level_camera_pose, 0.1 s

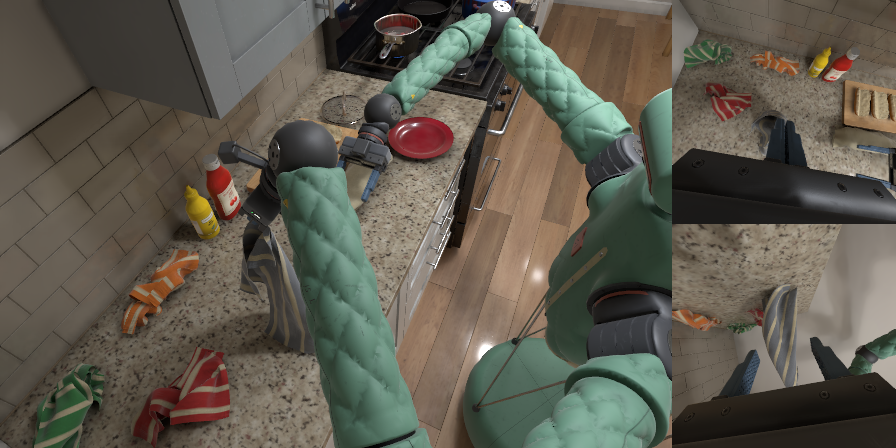R -29 717 698, -42 42 -80, 88 -1 -47, 71. L -178 536 478, -51 82 26, 46 0 89, 2. Base. Camera 1366, -6 76 64, 100 8 0
R493679425458542420588499453071 L456634370449582526546500589002 B500500500

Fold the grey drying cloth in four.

R493675425 L456629370449582526546500589001
